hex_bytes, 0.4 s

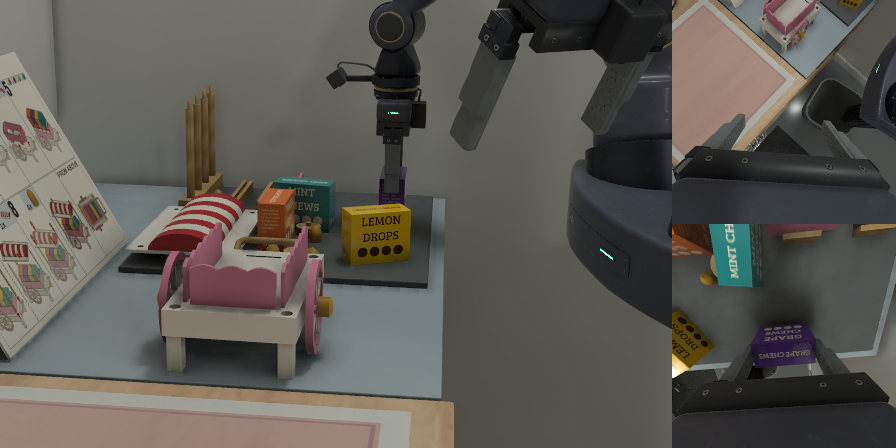R 92 363 1524, 1 100 1, 11 -1 99, 82. L 141 129 719, -25 89 39, 85 0 53, 110. Base. Camera 444, 1 28 96, 100 -2 0

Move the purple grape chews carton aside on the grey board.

8047F982980080080058B800800800800800800000800800800
